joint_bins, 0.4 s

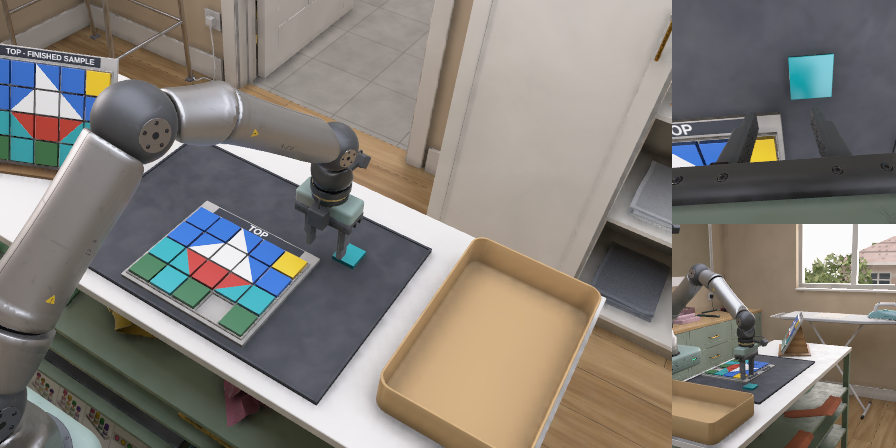R joints 4 44 -14 82 12 56 -21, 625 -136 910, 0 0 -100, 0 -100 0, 54. Torso joints 509. Base. Camera -135 -557 1818, 63 33 -70, 53 -85 7

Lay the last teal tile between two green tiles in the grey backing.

139 149 129 93 129 142 124 126 128 128 128 128
